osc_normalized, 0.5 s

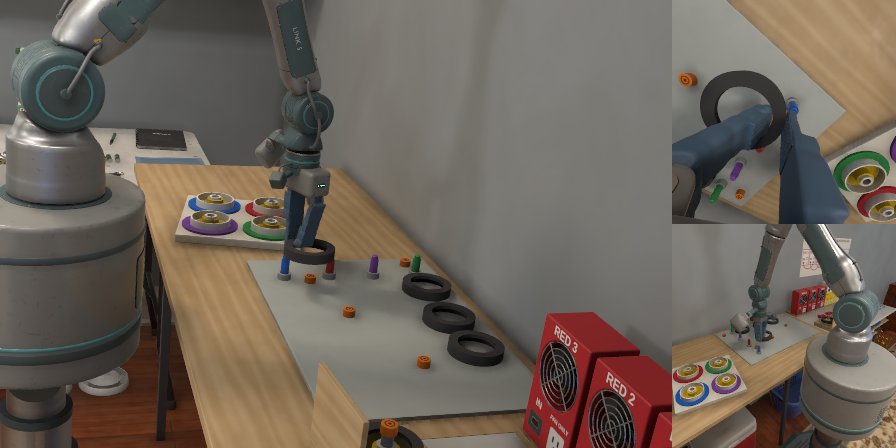R 458 103 91, 0 -1 -100, -39 92 -1, 16. Base. Camera 40 -1373 676, 30 89 -33, 95 -28 11

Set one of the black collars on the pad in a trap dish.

[0.034, 0.757, 0.002, 0.011, -0.002, 0.010, 1.00, 0.000, 0.000, 0.000]
